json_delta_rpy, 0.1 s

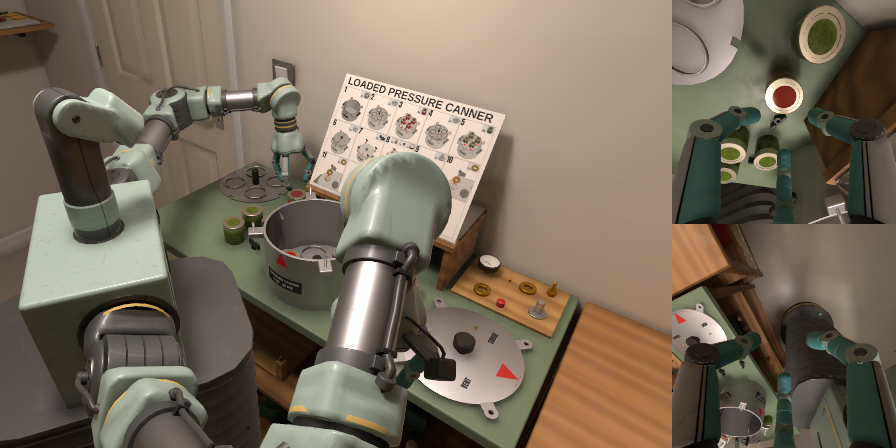R 294 -352 328, 0 0 -100, -93 36 0, 59, tips 0 -38 146, 32 19 146, -32 19 146. L 472 463 114, 6 -13 -99, 100 -2 7, 61, tips 0 39 146, 34 -19 147, -33 -19 146. Base. Camera 113 -636 771, 34 75 -57, 92 -39 4

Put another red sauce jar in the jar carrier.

{"right": {"grip": 0.42}, "left": {"position": {"x": 1.1, "y": 0.6, "z": -2.1}, "rotation": {"roll": 0.0, "pitch": 0.1, "yaw": -0.7}}}
